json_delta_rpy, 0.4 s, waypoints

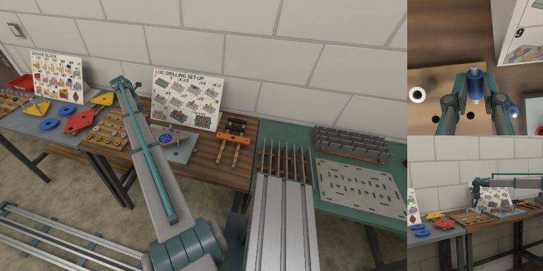R 604 -664 79, -5 -36 -93, -100 6 3, 19. Base. Camera -21 93 786, 20 -67 -72, -96 -29 0

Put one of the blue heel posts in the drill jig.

{"arm": {"position": {"x": -63.4, "y": 101.1, "z": 33.3}, "rotation": {"roll": -27.8, "pitch": 1.9, "yaw": -2.1}, "grip": 0.10}}
